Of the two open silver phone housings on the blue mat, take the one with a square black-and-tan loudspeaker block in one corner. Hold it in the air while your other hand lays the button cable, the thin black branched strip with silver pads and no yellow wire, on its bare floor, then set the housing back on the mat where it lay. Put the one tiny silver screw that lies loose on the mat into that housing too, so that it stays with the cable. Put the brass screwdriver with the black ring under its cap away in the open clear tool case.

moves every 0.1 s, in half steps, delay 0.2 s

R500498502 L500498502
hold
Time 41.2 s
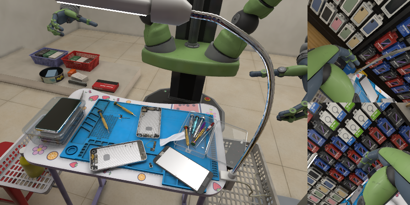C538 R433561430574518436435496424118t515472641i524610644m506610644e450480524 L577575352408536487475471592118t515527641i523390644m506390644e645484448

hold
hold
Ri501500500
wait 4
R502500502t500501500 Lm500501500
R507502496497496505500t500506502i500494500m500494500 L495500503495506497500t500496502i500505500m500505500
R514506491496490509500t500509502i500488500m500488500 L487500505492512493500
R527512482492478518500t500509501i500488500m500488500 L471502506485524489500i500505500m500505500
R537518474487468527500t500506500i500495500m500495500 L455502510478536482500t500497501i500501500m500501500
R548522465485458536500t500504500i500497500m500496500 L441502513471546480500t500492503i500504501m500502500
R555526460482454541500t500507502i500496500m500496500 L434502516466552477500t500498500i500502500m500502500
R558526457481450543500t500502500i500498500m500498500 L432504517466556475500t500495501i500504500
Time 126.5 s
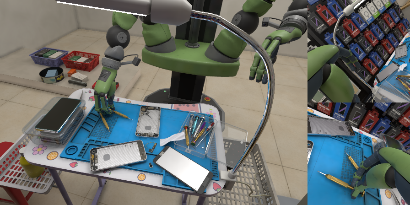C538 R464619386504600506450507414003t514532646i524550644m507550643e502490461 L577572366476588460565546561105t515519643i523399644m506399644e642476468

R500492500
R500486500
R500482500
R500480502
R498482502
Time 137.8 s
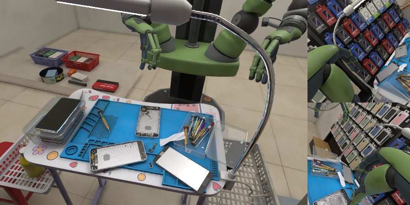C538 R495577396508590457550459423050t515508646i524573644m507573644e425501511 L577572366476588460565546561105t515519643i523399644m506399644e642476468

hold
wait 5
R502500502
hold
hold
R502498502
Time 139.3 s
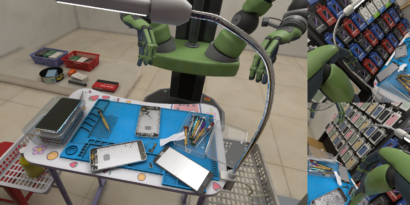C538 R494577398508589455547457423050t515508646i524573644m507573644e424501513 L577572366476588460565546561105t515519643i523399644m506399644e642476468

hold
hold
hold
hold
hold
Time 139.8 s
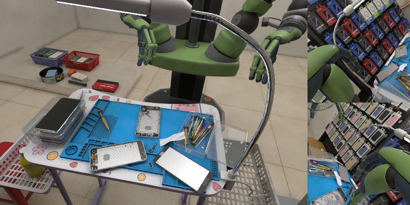C538 R494577398508589455547457423050t515508646i524573644m507573644e424501513 L577572366476588460565546561105t515519643i523399644m506399644e642476468

done
